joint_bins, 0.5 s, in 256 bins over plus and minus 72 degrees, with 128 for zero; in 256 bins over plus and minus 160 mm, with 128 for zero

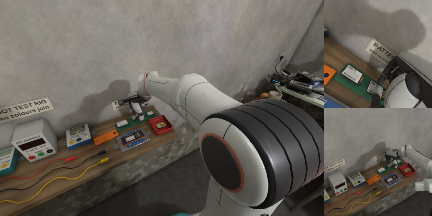R joints -9 1 110 0 36 -23, 622 132 41, 1 1 -100, 96 29 2, 14, tips 24 41 155, 25 89 157, 9 63 90, -14 59 80, -31 59 73. Torso joints 288. Camera 26 137 548, 77 -18 -61, -23 -97 0

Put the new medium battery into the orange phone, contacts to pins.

114 105 152 112 126 153 0 128 128 128 128 128 128 128 128 128 128 128 128 128 129 127 128
